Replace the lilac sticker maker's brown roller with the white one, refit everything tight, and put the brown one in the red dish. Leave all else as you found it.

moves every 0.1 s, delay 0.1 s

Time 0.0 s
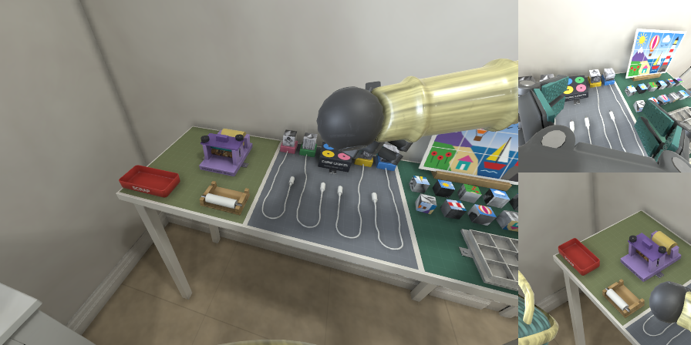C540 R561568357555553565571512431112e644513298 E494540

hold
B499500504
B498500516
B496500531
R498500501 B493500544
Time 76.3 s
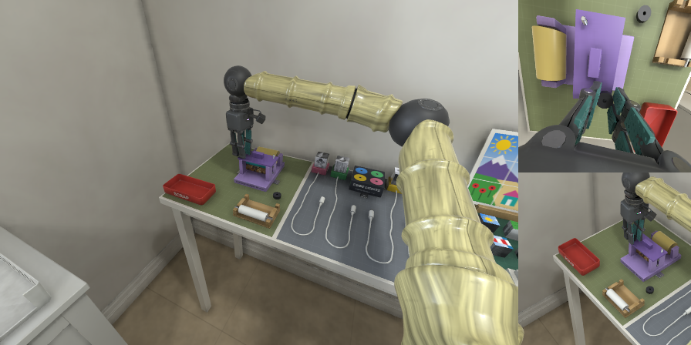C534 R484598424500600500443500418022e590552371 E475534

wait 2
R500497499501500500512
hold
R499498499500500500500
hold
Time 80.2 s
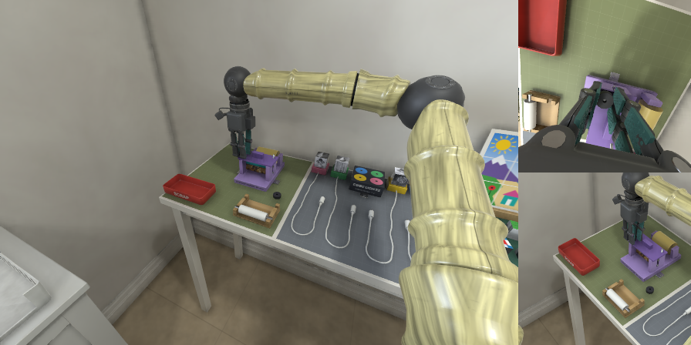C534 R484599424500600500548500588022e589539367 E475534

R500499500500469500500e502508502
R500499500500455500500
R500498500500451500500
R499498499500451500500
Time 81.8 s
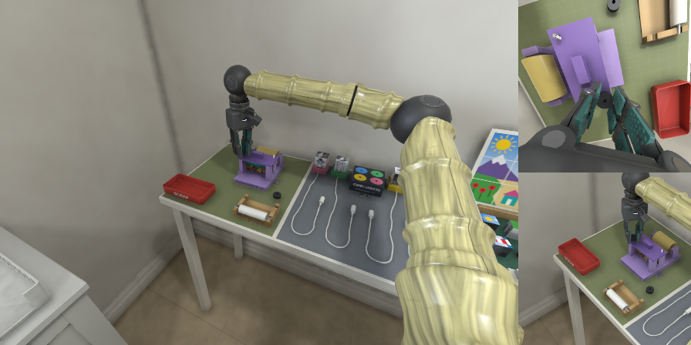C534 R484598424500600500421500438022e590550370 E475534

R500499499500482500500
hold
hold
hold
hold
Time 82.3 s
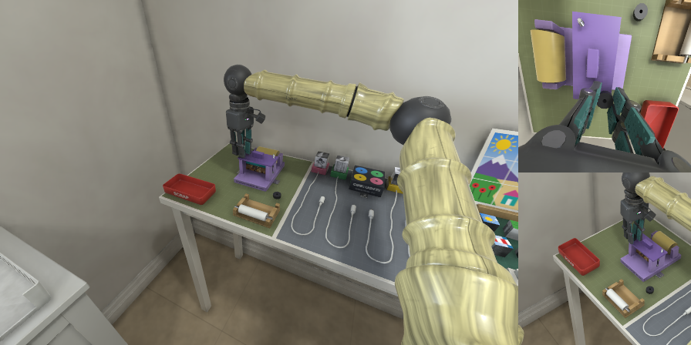C534 R484598424500600500439500420022e590551370 E475534

R499490500500508500500
R499481497500516500500
R494481485500524500500
R488489472500530500500e499492498
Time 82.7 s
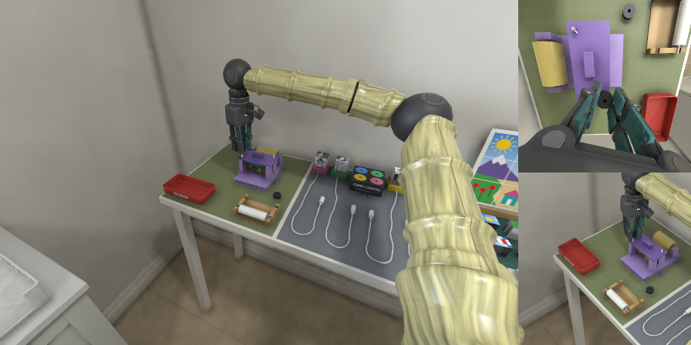C534 R484593423500600500427500432022e590549370 E475534

R483498463500535499500e498494499
R481507459500537500500
R484519464500539500500
R488531474499541500500
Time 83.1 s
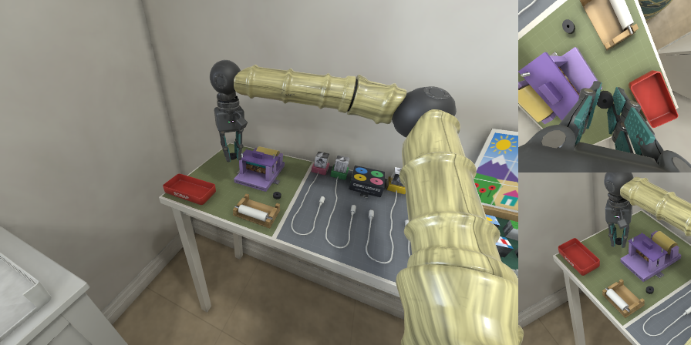C534 R476595406501600501401501487022e589545370 E475534

R493541487499540501500
R497547495499537501500
R500543499500531501500e502516504
R500535500500524500500
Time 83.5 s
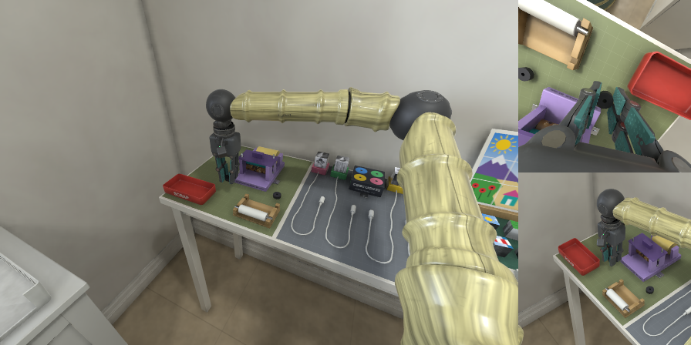C534 R474612402500600500407500536022e589547370 E475534

R500525500500514500500
R500516500500506500500
R500507499
hold
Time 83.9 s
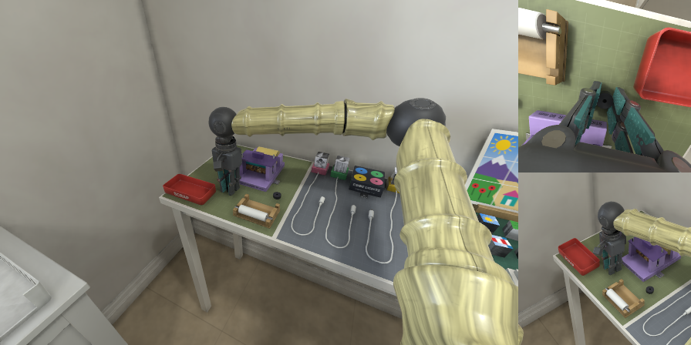C534 R474621402500600500415500553022e589552371 E475534

hold
R500501500500500500513
hold
hold
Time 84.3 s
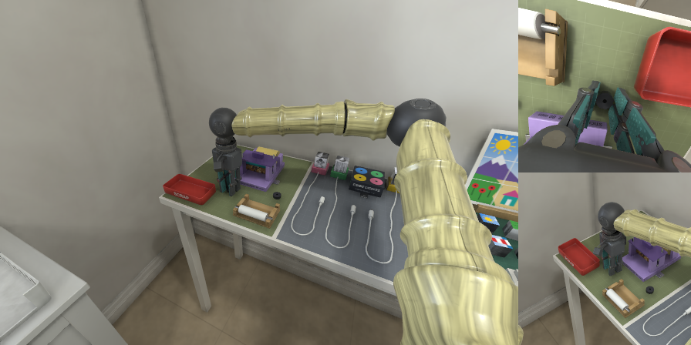C534 R474622402500600500415500553035e589552371 E475534

hold
R499494499500503500500
R499485499500509500500
R500473499500516500500
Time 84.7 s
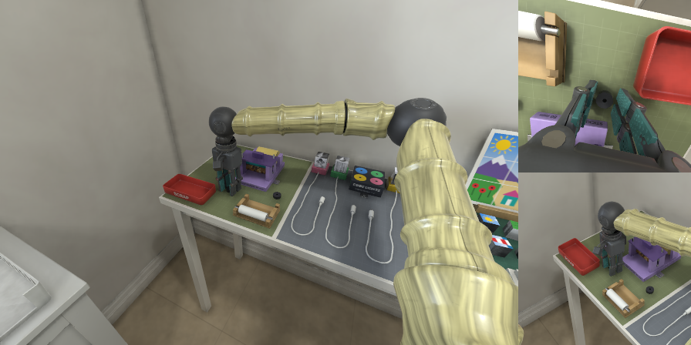C534 R474620402500600500417500556036e589552371 E475534

R500462500500523500500
R500455500500528500503
R501453500500532500503e499478493
R507456506500535500500e503481492
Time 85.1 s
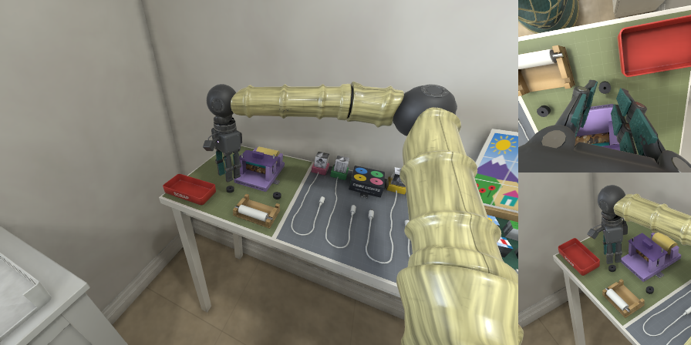C534 R474603402500600500443500582039e589544369 E475534

R518465516500537500500e509486491
R527478525500537500500e515492491
R533490530500534500500e517498492
R534497531500531499500e517501493
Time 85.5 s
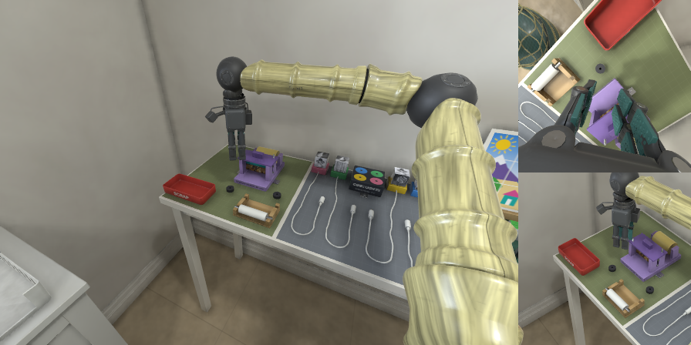C534 R483590410499600500495500600039e593538365 E475534

R533499529500529499500e516503494
R527501523500525500500
R518506516501520500500
R509507509501513500500
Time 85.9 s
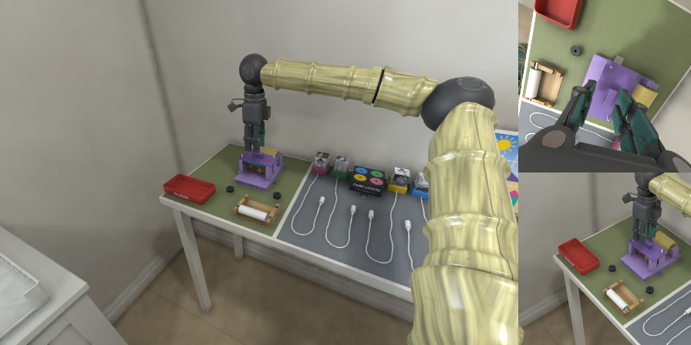C534 R497591422499600499536501593039e600539362 E475534

hold
R500501500500501499500
R499500499
hold
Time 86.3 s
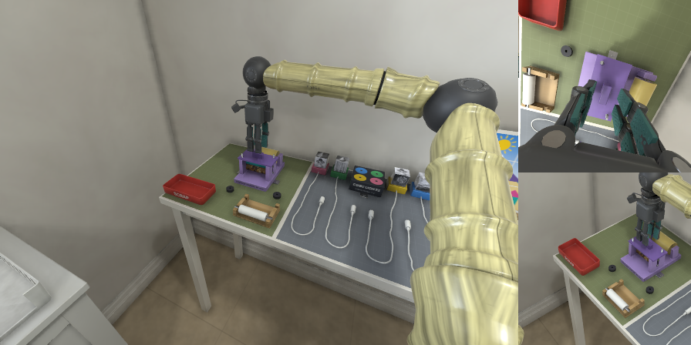C534 R498592423500600500544500590039e601539362 E475534

hold
R501507500500500500494
R501516500500500500491
R501518500
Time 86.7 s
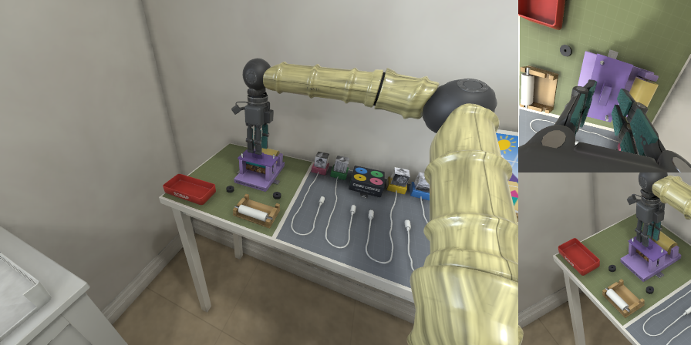C534 R499594423500600500544500590032e601540362 E475534

R499515500
R499508499
hold
hold
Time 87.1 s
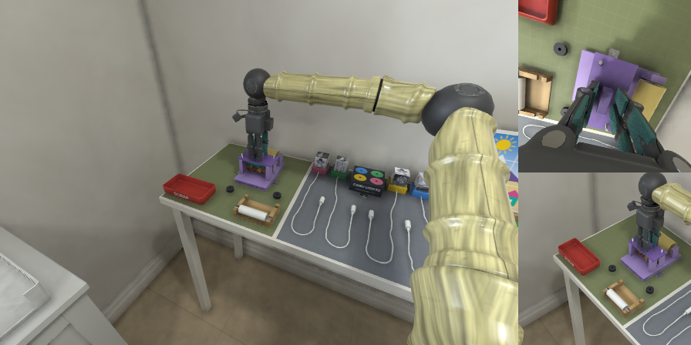C534 R499600423500600500544500590030e602542363 E475534

R500499500500500500470
hold
hold
hold
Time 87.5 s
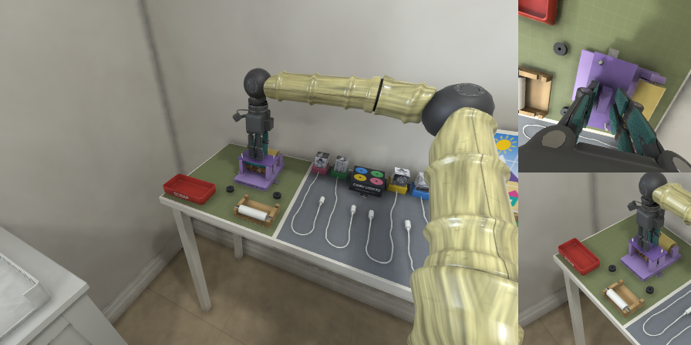C534 R499600423500600500544500590030e602542363 E475534

hold
hold
hold
hold
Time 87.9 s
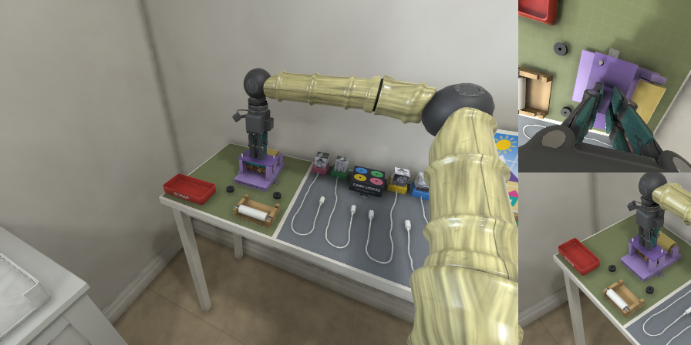C534 R499600423500600500544500590015e602542363 E475534

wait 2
R499490500
R499481500
R496476500
R490478501
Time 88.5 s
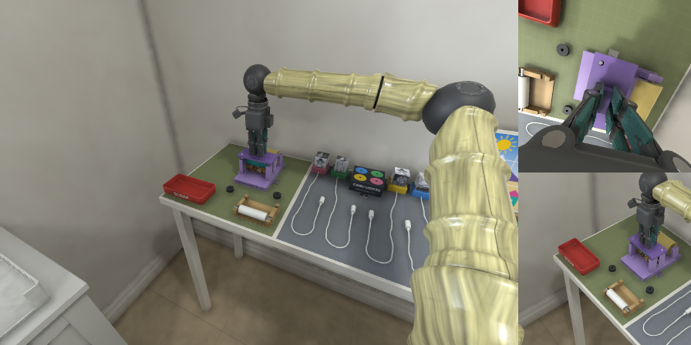C534 R499596423500600499544501590015e601540362 E475534

R474487505
R459496508
R450501510
R449501511e453498515
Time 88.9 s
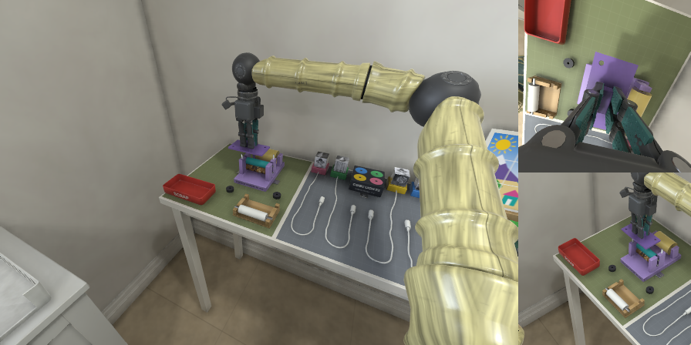C534 R488590426500600499544501590015e591536365 E475534

R449500511
R449503510
R453513509
R461526507
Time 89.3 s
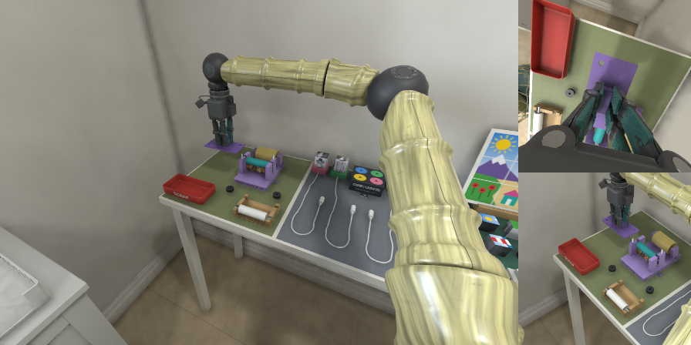C534 R466591431501600499544501590015e569535372 E475534

R478540505501500501500
R493548502
R500546500
R501538500
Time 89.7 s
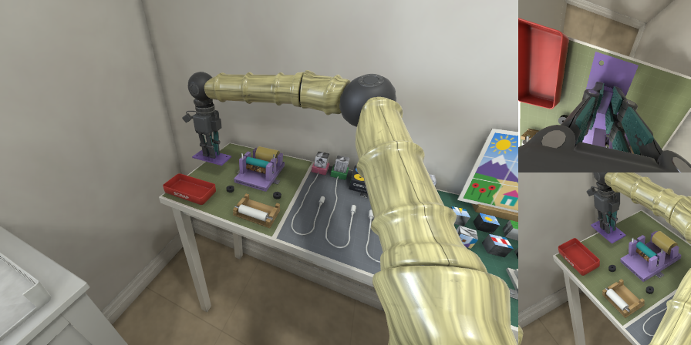C534 R455607433500600500544500590015e559541375 E475534

R500527500
R500517500
R501507500
hold
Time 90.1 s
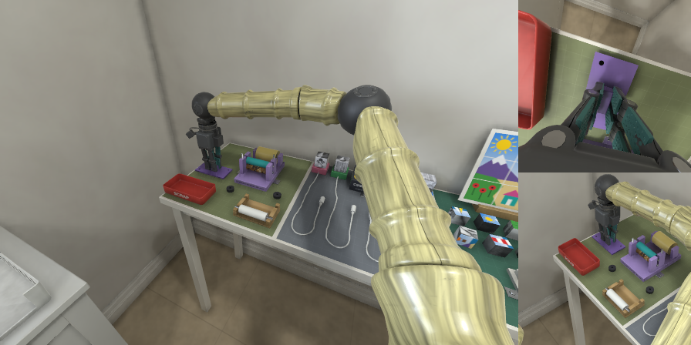C534 R455620433500600500544500590015e560546377 E475534

hold
R500500499500500500518
hold
R500500500
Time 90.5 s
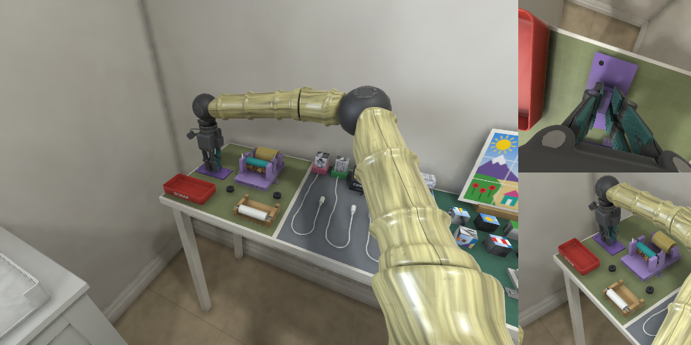C534 R455620433500600500544500590015e560546377 E475534

hold
R500498500
R500490499502500499500
R500479499504500498500
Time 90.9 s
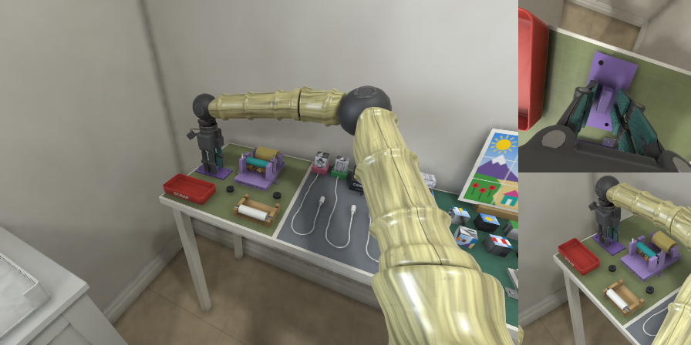C534 R455620433500600500544500590033e560546377 E475534

R499467499505500498500
R500459500506500497503e499480494
R504455499508500496500e501477492
R509456496509500496500
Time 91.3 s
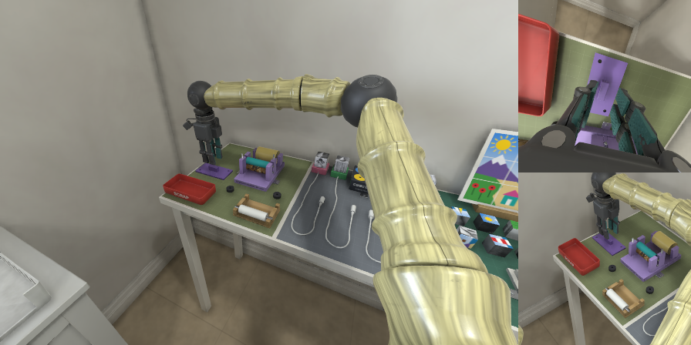C534 R456607434503600507544492590035e560539375 E475534

R522466490509500495500
R536481484509500495500
R543494482509500496500
R544500481508500496504
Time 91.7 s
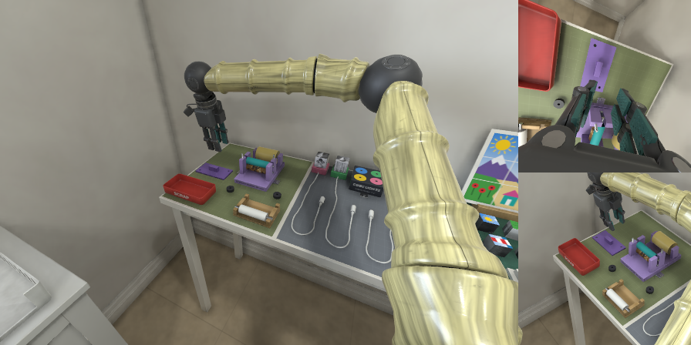C534 R465593429510597521542477588036e569529370 E475534

R544502480507500496500
R544503480507501496504
R543507484506501496500e539506488
R537512489505500496500
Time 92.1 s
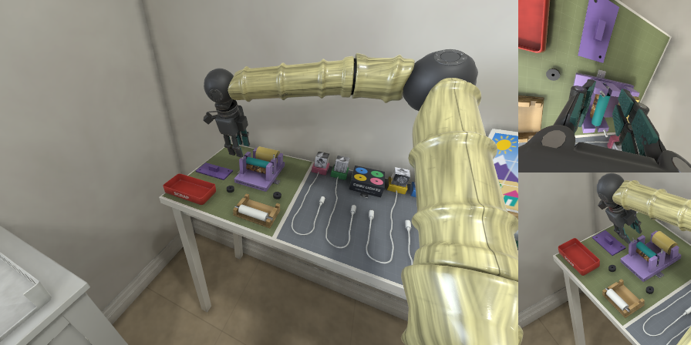C534 R484593421515593533541464584041e588527363 E475534

R525517497503500497500
R513516502
R504510503
hold
